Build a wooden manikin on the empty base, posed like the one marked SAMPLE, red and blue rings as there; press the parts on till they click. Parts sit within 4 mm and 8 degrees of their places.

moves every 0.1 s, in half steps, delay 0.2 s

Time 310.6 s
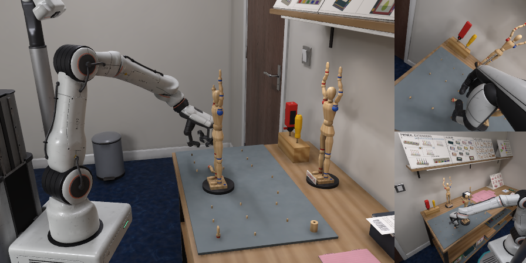C521 R502653600500600496600500507007t525546654i526587657m509562606r486557594l470555585e411547520

R524536468
R516530478502498500500
R508522488
R502516494
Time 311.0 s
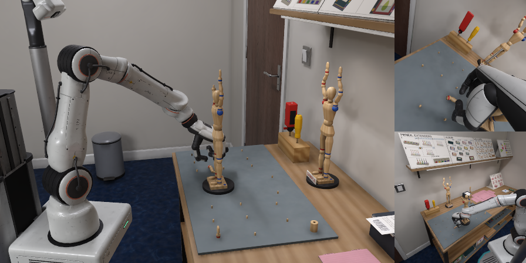C521 R508664592499600498599501511007t525546654i526587657m509562606r486557594l470555585e414548519

hold
hold
R500498498
hold
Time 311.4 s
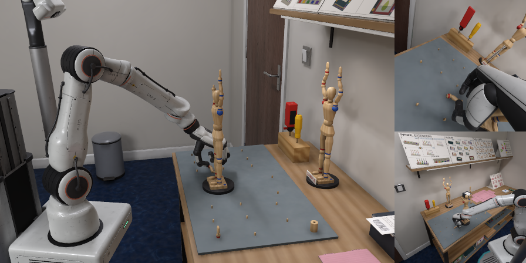C521 R509669590499600499599501512007t525546654i526587657m509562606r486557594l470555585e415548520

hold
hold
R500506500502500500500
R500514500502500498500
R500520498
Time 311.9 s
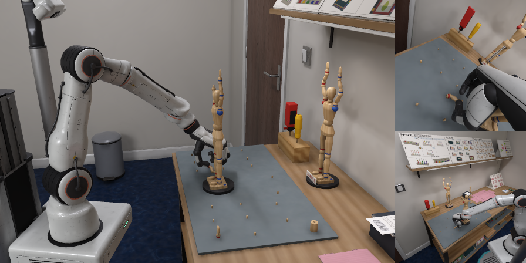C521 R509669590500600499599500512007t525546654i526587657m509562606r486557594l470555585e415548520

R498518498
R498514498
R498508500
hold
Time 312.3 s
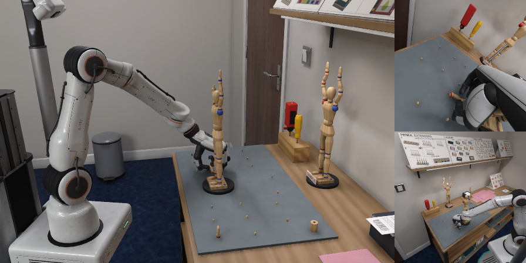C521 R509673590500600500599500512007t525546654i526587657m509562606r486557594l470555585e417549521

R500500498
hold
Rt500505500i500495500
hold
Rt499505500i500495500
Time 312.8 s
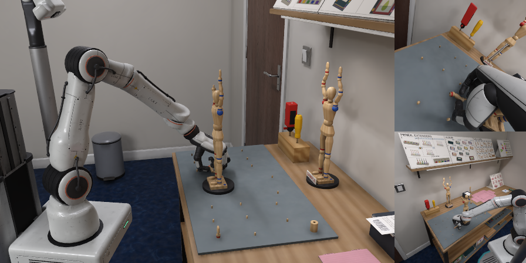C521 R510674590500600500599500512007t525546654i525587657m509562606r486557594l470555585e417549522

Rt500503500i501495500
Rt500502500i501495500
Rt500503500i500498500
Rt500500499i500498499m500500499l500500499
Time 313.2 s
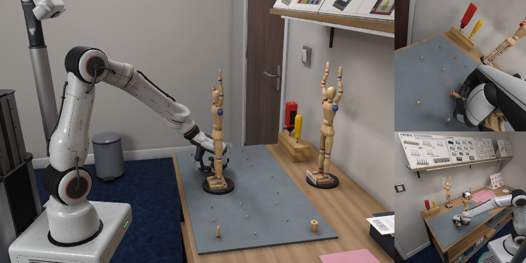C521 R510674590500600500599500512000t524552655i526581657m509562606r486557594l470555585e417549522

Rt500502498i500497498m500500496r500500496l501500496
R498496498m500499495
R498492498t501504499i501496499m500500495r500500496l501501496
R498486498m500500495r500500496l501501496
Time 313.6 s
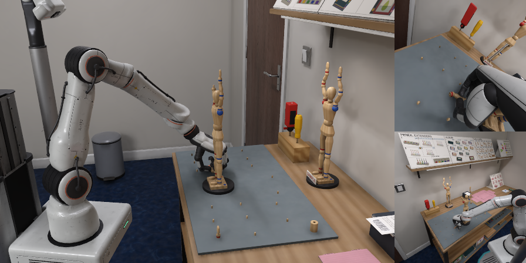C521 R510674590500600500599500512000t524552654i526579656m509562603r486557591l470556582e417549522

R500480500m500500496r500500496
R500478500t500504498i500496498m500500496r500501496l500501497
R500482498m500500496r500501497l500501497
R500488498m500501496r499501497
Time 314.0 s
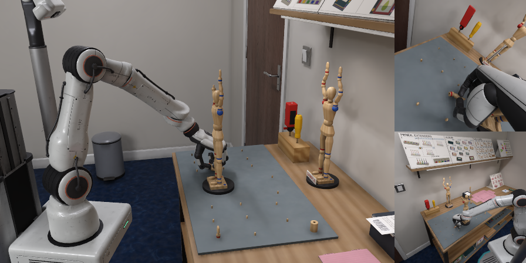C521 R510671590500600500599500512000t525553654i527578657m509561597r486557586l470557577e416549521

Rt501503499i501497499r499502498l500501499
Ri501498499m500501501r499502500l500500501
R498498498m500500503r500501502
Ri500498499l501499502
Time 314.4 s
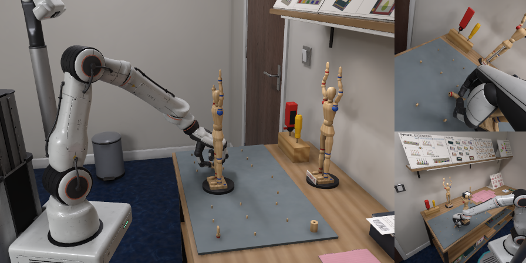C521 R510669590500600500599500512000t524553654i526578657m509562592r486559583l469558575e415548520

R498490498498500498500m500500502
R496480498494498494500
R492462498490496490500
R486446496482494488500
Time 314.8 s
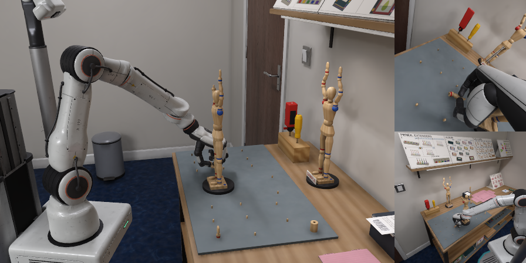C521 R509668590502600499599499512000t524553655i526578657m509562596r486559585l470557577e415548520

R484432494476494486500
R482428492472494484500
R482428492468492482500i500497499r500500501
R484432492468492480500r499500500
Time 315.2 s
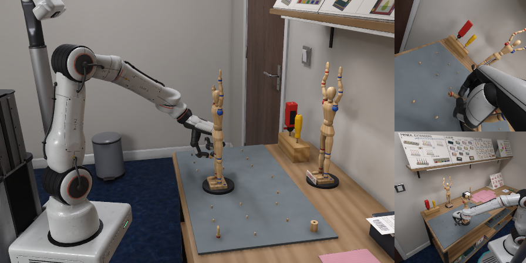C521 R507655589512598485598491517000t524553655i526578657m509562596r486559585l470557577e410547517

R486434492468494480500t501504498i501496498m500500499r500500499l500501499
R486438492468494480500m500500498r500501498l500501498
R488440492468492480500m500501497r500501497
R488440492470492478500l500500498
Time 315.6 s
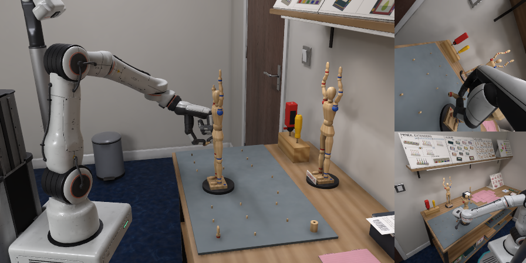C521 R505640586528589464595481526000t525553655i526578657m509562595r486559585l469558576e406546515

R490440490470492478500m500500498
R490442490472492476500
R492442488472490476500
R492440486474490474500
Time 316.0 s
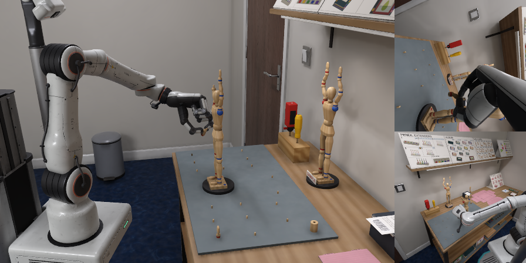C521 R503626584545573449589472537000t525553655i526578657m510563592r486560582l469558574e403546514

R494436486476490472500
R496434486476488472500
R498428484478486472500
R498422480480486470500
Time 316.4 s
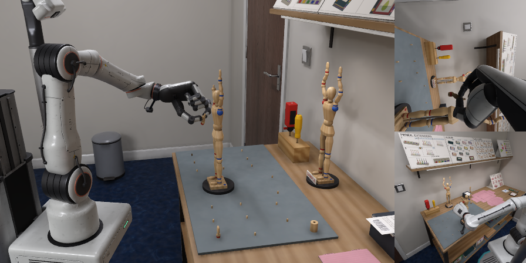C521 R503611581562553442578463550000t525553655i526578657m510563592r486560582l469558574e401545511

R500414478484484470500
R506408476488482470500
R510406474492482472500
R512410476494482478500
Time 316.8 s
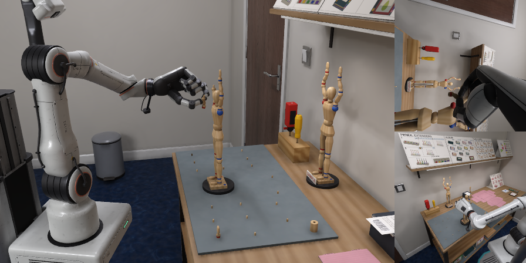C521 R504592578578530446562455564000t525553655i526578657m510563592r486560582l469558574e397545501

R514420480496484482500
R516432480498486484500
R516446482498488486500
R516458484498490486500
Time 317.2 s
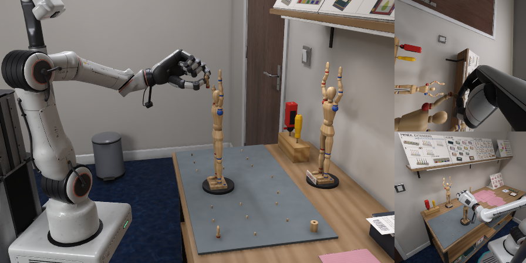C521 R507572574588515455545449573000t525553655i526578657m510563592r486560582l469558574e390546488

R516482488498492486500
R512508492498494486500
R508522494498496490500
R504524496498498494500
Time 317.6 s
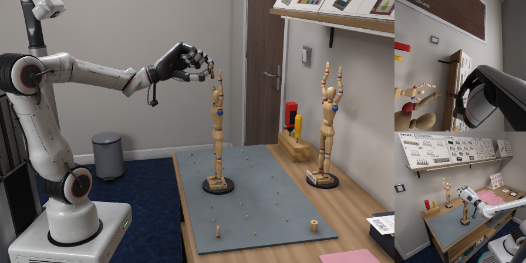C521 R511565571592505461535446576000t525553655i526578657m510563592r486560582l469558574e386547484

R500514496
hold
R500500498i500497499m500500501l501500501
Rt500503499m500500502r500500501l501500502
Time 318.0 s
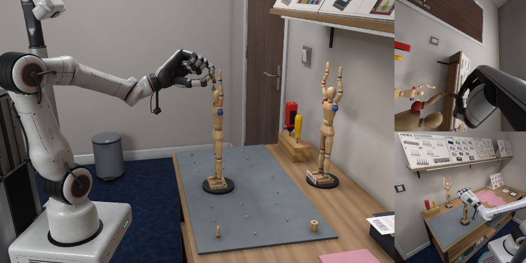C521 R511569571593501463532445578000t525553655i526578657m510563592r486560582l469558574e386547486

Rm500500503r500500502
Rm499500503r500499502l501499502
R500498498500500502500r500499502
R500498498500500508500
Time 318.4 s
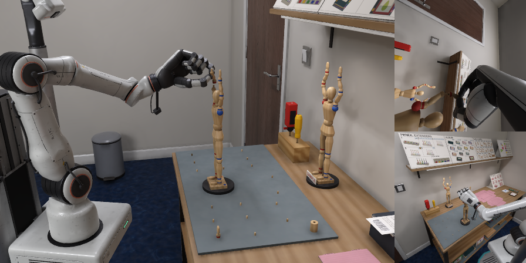C521 R511569571593501463532446578000t524553655i526578657m510563594r486559584l469558576e386547486

R500498500502502514500
R498498500502502512500
hold
hold
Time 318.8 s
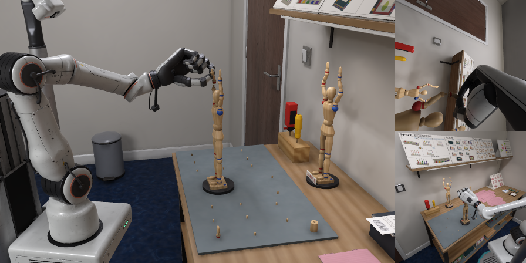C521 R512570571592508462536447577000t524553655i526578657m509562595r486559585l470557577e386547485

R500500498
hold
hold
hold
R500500496
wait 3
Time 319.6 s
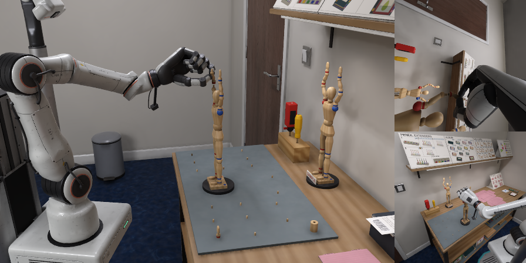C521 R511570571592509462537448577000t524553655i526578657m509562595r486559585l470557577e386547485

R500500498
R500502500
R500504500502502500500
R500506498
R500508498
R500508498
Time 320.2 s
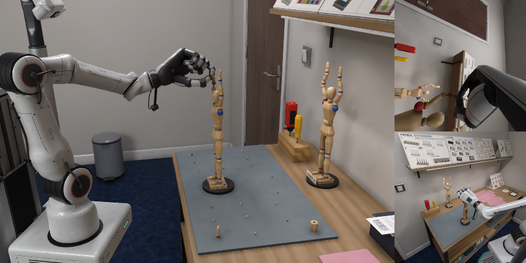C521 R511571572592509461537447576000t524553655i526578657m509562595r486559585l470557577e386547485

R500504498
hold
hold
R500502498500502500500
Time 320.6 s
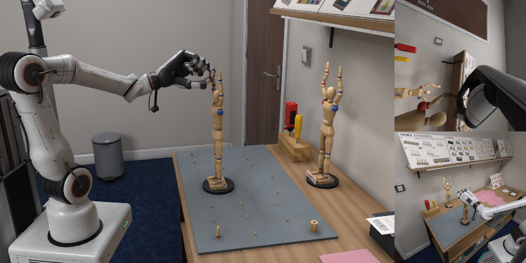C521 R511572572592509461538447576000t524553655i526578657m509562595r486559585l470557577e387547486

R498504498500504500500
R498504500
R500502498500502500500t501502499i501498499m500500501l500500501
Rt500501500i500499500l500500501
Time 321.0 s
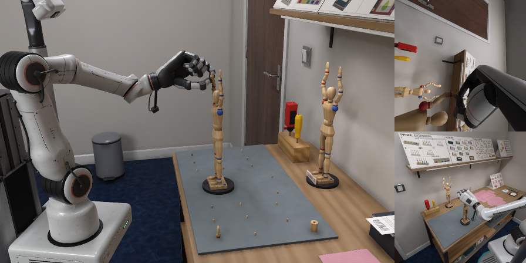C521 R511573572591509460539447576000t524553655i526578657m509562595r486559585l470557577e387547487

Rt500499500i500501500m500500499l500500499
Rt500498500m500500499l500500499
R500500498t500497500i500502500
Rt500497500i499503500
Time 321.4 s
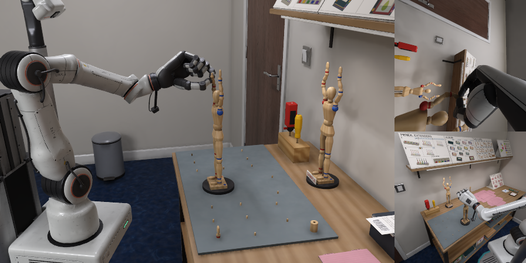C521 R511573572591509459539447575000t524552655i526579657m509562595r486559585l469557577e388546487

Rt500495500i499507500m500500502r500500501l501500501
Rt500491500i498510499m500499505r500500503l501500502
Rt500494500i499508499m500498505r500499506
Rm500499505r500498505l500500502
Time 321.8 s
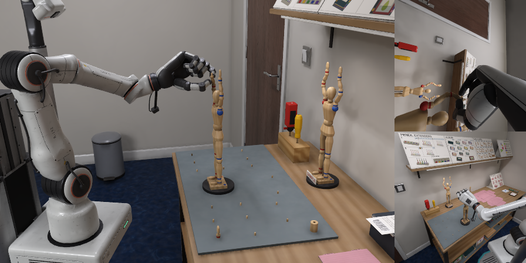C521 R511573572591509459539447575005t524547655i525585657m509562596r486558586l469557578e388546487

Rr500499504l500500502
Rm500500503r500500503l500500502
Rm500501503l500500502
R496498498l500500502
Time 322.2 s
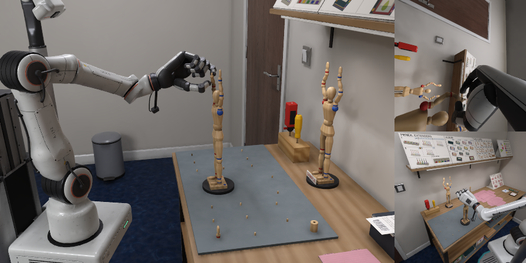C521 R511573572591509459539447575012t524542655i524591657m509561602r486557592l469557580e388546487

R492498500m500501502l501500502
R484498504
R476496510l501499501
R464496514l500499501
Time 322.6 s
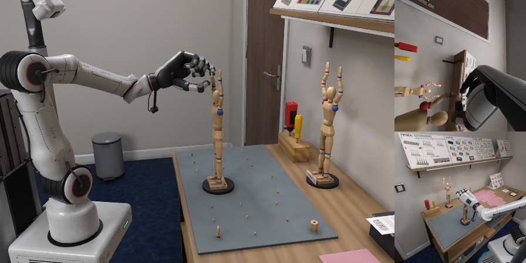C521 R510573572591509459539447575012t524542655i525591657m509561605r486557594l470556583e388546487

R458496516l500499501
R458496516
R464494514
R474496510
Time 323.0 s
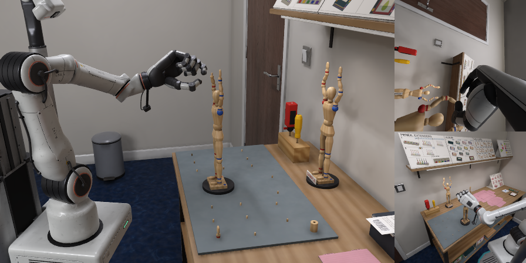C521 R502573576591509459539447575012t524542655i525591657m509561605r486557594l470555584e389547485

R482498506
hold
hold
hold
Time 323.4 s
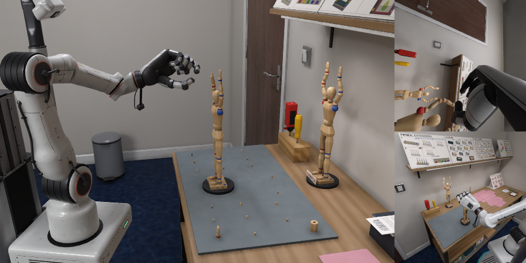C521 R497572578591509459539447575012t524542655i525591657m509561605r486557594l470555584e391547485

R500498498t500499501i499501503
Rt501491510i498513514
Rt500474521i496534521
Rt500456519i496547514
Rt499457508i500537503
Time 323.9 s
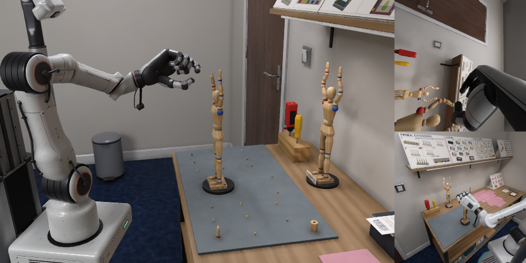C521 R497572578591509459539447575018t524539659i523596664m509562605r486557594l470555584e391547485

Rt497471499i502518498
Ri502506499
hold
Ri500501500
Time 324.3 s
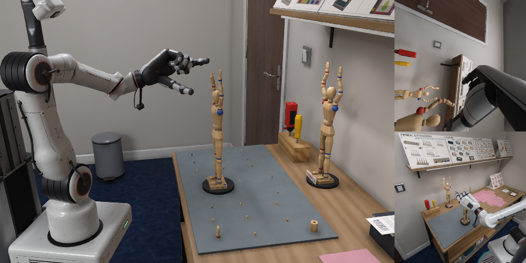C521 R497572578591509459539447575094t523489676i521646677m509562605r486557594l470555584e391547485

hold
R502494498502506506500t500505501i499493501
R506484498506512514500t500510501i500487501
R508476500508518518500t500513501i500485501
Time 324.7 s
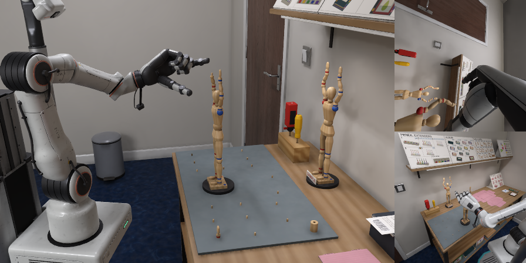C521 R497572578591509459539447575099t521485675i522648676m509562605r486557594l470555584e391547485

R510474500510522520500t500513500i500487500
R514474500512522522500t500512500i500487500
R514476498514522522500t500512500i500487500
R514476498514522520500t500512500i500487500
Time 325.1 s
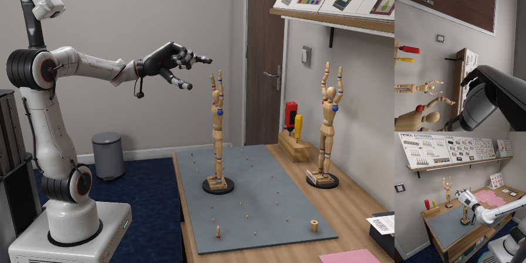C521 R498568578583523448555449566075t521500677i521630678m509562605r486557594l470555584e393545490

R514478498514520520500t500511500i500487500
R514480498516520518500t500510500i500488500
R514480498516522518500t500510500i500488500
R514482498516522518500t500510500i500488500
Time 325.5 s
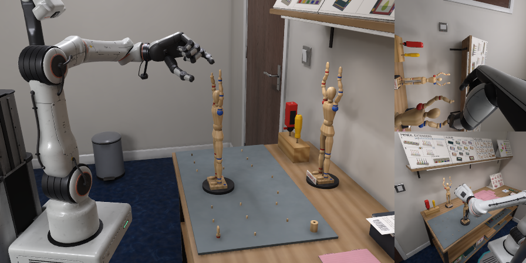C521 R501565578568541439573454550050t521515677i521612678m509562605r486557594l470555584e396545500

R514482496518522516500t500510500i500488500
R514482494518522514500t500510500i500488500
R516482494518522514500t500511500i500495500
R516484496518522514500t500511500i500495500
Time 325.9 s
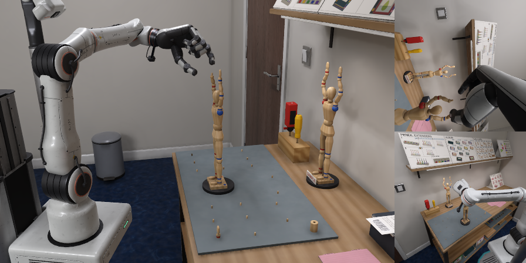C521 R503562577550558436586460531030t521528677i522596678m509562605r486557594l470555584e401545510

R514484494520522514500t500511500
R514484494520522512500t500501499i500495499m500500499r500500499
R514484492520522512500t500501500i500499500m500501500r499500500
R516484492520522512500t500501500i500499500
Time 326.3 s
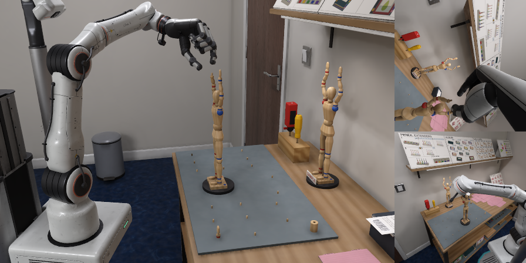C521 R505559577531573439594468509012t522542677i522589678m509562605r486557594l470555584e407547520

R516484492520522510500t500506499i500496499m500500499r500500498l501500499
R516486492522522508500t500502500i499500500m500499500r501500500l501500500
R518488490522522508500t500501500i500499500
R518492490522522508500t500504499i500497499m500500498r500501498l500501498
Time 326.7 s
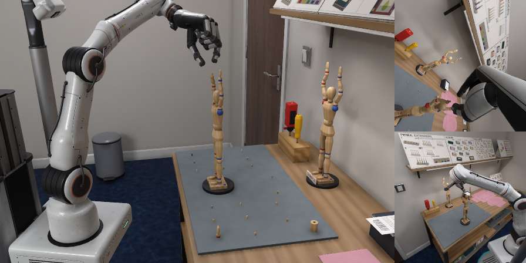C521 R508557576514584448597477488008t522544676i522586678m509562605r486557593l470555584e415551530

R518500490524522508500t500501500i500501500m500500501r499500500l500500501
R514508490522522506500
R508516490520520506500
R504520494514514504500
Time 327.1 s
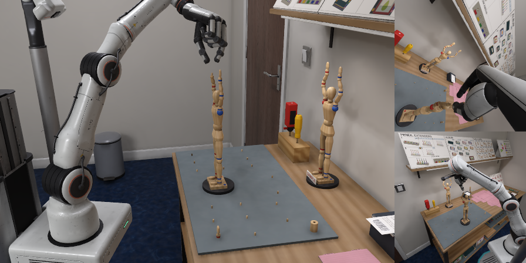C521 R511556576501593463594487468004t522547676i522584677m509562604r486557592l470556583e425557537

R500516494506506502500
R498512496502502500500
hold
hold
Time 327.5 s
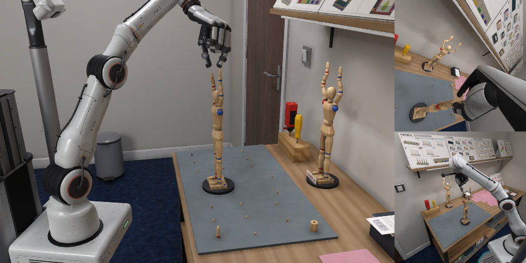C521 R512560575494596474590494458007t521546676i522586678m509562606r486557594l470555585e428558537

hold
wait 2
R496498498
hold
hold
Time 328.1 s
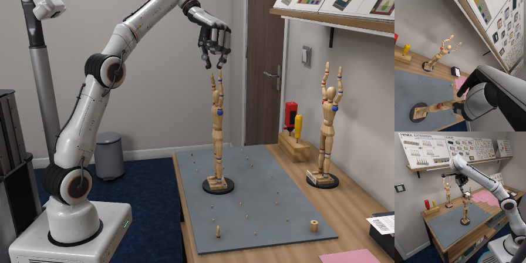C521 R512561575495596474590493457007t521546676i522586678m509562606r486557594l470555585e427557536

R498498496
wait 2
R498506498
R498516498
R498526498
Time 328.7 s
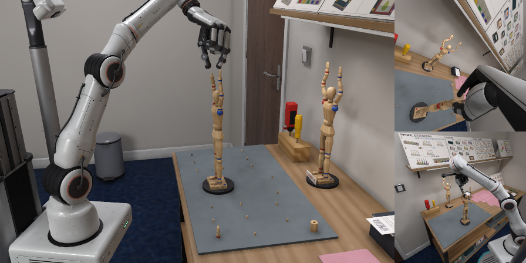C521 R512561575495596474590493457007t521546676i522586678m509562606r486557594l470555585e427557536

R498534498500498498500
R498540500
R498540498
R498534498
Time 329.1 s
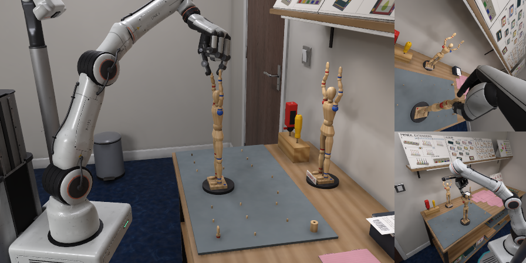C521 R512568575495596473591493458007t521546676i522586678m509562606r486557594l470555585e423554532

R498526498
R498514498
R498506498500500500500
R498500498
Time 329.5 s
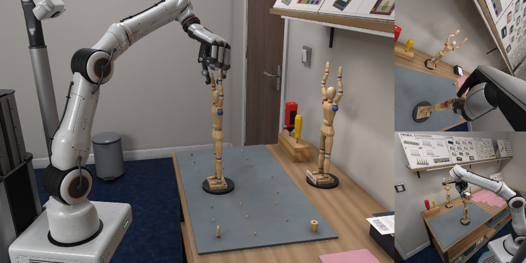C521 R512575575495596474591493458007t521546676i522586678m509562606r486557594l470555585e420552528

R500500498t500502500i500498500
Rt500504500i500496500
hold
Rt500504500i501496500
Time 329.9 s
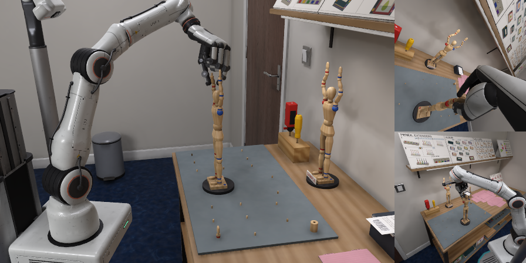C521 R512576575495596473591493458005t522547676i522585678m509562606r486557594l470555585e419551528

Rt500504500i501496500
Rt500499500i501496500
Ri500498500
Rt500504499i500498499m500500499l500500499
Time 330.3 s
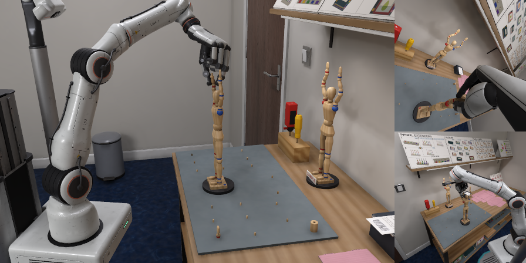C521 R512576575495596473591493458000t522550677i523580678m509562606r486557594l470555585e419551528

Rt500509498i500494498m500500496r500501496l501501497
Rt501511497i501492497m500499495r500500496l501501496
Rm500500495r500500496l501501496
Ri502491497m500500495r500500496l501501496
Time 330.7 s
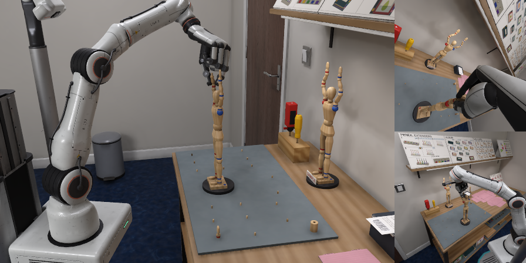C521 R512576575495596473591493458000t521551676i523579678m509562603r486557591l470556582e419551528

Rm500500495r500501496
Rm500500496r500501496l500501497
Rm500500496r500501496l500501497
Rt501511497i501489496m500500496r500501496l500501497
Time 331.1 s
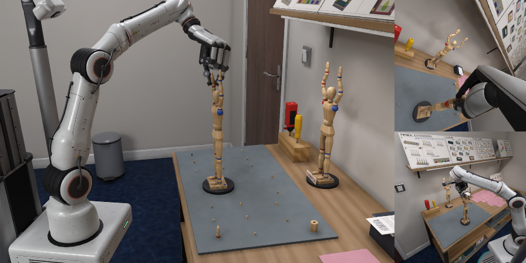C521 R512576575495596473591493458000t521552676i524579678m509561597r486558586l470557578e419551528

R498498498500492500500t502518494i503482493m500501496r500501497l500501497
R498498498500484500500t502521493i503480492m500501497r500501497
R496498496500482500500m500501497r499502498l500501498
R496498498500482498500m500501498
